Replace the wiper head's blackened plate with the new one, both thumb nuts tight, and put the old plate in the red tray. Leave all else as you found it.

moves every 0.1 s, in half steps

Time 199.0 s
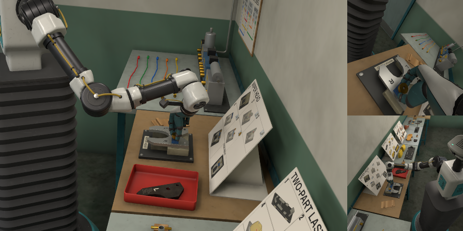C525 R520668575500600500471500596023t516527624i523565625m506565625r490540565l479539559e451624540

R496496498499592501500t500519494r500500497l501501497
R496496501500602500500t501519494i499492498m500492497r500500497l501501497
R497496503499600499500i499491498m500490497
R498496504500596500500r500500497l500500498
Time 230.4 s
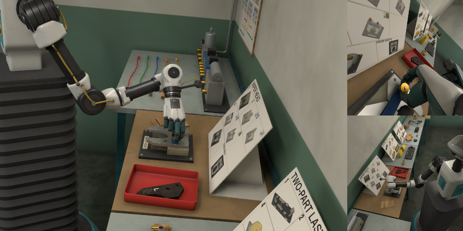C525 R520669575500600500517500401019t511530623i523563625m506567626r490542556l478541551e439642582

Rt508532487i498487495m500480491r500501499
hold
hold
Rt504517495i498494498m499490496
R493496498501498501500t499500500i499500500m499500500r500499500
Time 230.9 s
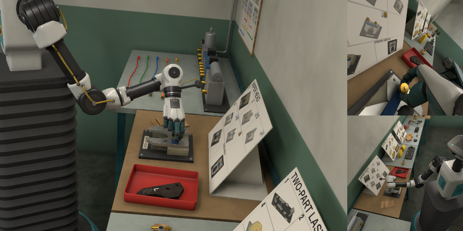C525 R520669575500600500516499401020t511530624i524563625m507567625r490543556l478541551e440642582

R493496498501496501500t500498500i500502500m499502500
R493496498500488500500t500496500i500504500m499504500
R494498500500452500500t501492500i500508500m499508500r500499502l500499501
R497498500501412501500t502492500i499509500m500505500r500499504l500499504
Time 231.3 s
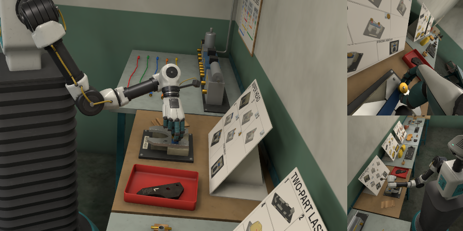C525 R519669575500600500529500404030t511525624i524568625m506571626r490542556l478541551e437644580

R499498499500390500500t503495500l500499503
R499496499500386500500t502499500i500502500m500499499r500499506l501499505
R497498500501384499500t502501500i500499500l501499504
R499496501501384499500t501507501i500495501m500494500r500500505l501499505
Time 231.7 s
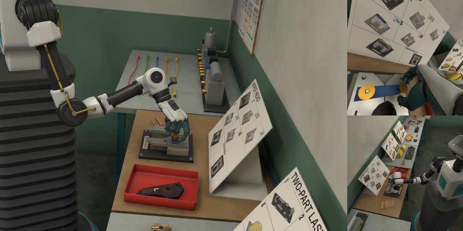C525 R519669574499600499588501452038t514520624i524574625m506573625r490540563l478539557e426647562

R498496504501384499500t501512500i500489500m500489500r500500503
R498494504501392499500i500489500m500489500
R498496504503428500500t500505499i500497499m500498499l501500500
R498496504503468500500t501514495i499493497m500496497r500500498l500500498
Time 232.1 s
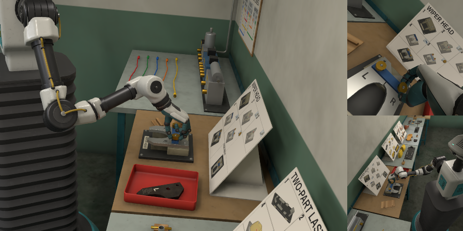C525 R519669574500600499598500519022t516528625i524568626m506564625r490540566l479539560e425638536

R498496507503492500500t502527490i498486495m500490495r500500497
R498494507501508499500t503532486i497482494m499486494l501500497
R500494506501544499500r500500497
R500494506500576500500t503531486i497481494m500486494r500500497l501501497
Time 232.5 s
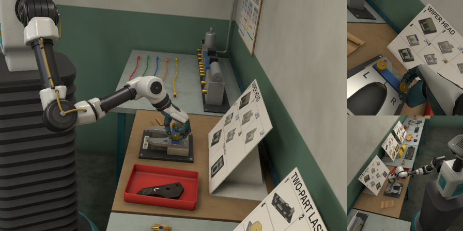C525 R519669574500600500599500512019t514531624i523567625m505564624r490540563l479539557e424640538

R500494506500562500500
R500494503499528499500t508531487r500500497l500500498
Rt511530487m499484493l500500498
R499494501500502500500
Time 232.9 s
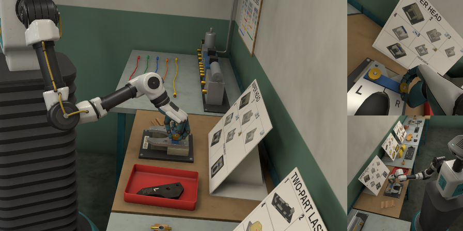C525 R519669575500600500599500484018t509531623i524565625m507565624r490540560l479540554e423645549

Rt513531487r500501498l500501498
hold
R500494500500524500500
R500494500500568500500t514531486r500501499l500501499
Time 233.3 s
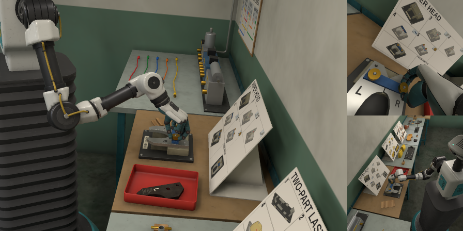C525 R519669574500600500598500479018t509531623i524565625m506564624r490541558l479540552e424645551

R500494503500578500500
R500494506497548500500
R498494504497516500500t517532486r499501499l500501499
hold
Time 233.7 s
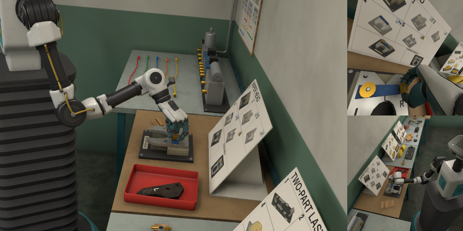C525 R519669574500600500585500447017t507532623i524564625m506564624r490542557l478542551e426647564

hold
R499494501500500500500t515524491i498489496m499489495
R499494501500498500500t506508498i499496499m500496499
R499494501500496500500t500499500i500501500m500501500
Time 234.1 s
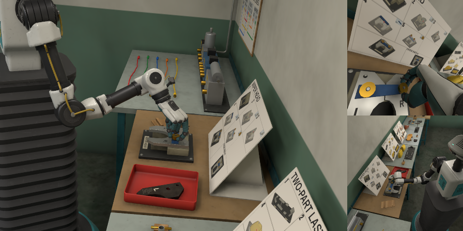C525 R519669574500600500585500448018t507531623i525564625m506564624r490542556l478542551e426647563

R499492501t500497500i500503500m500503500
R497484503500498497500t500495500i500505500m500505500
R497474503500500494500t505487500i500512500m500512500r500499504l500500503
R496468501500500492500t507488501i499510501m500509501l501498505
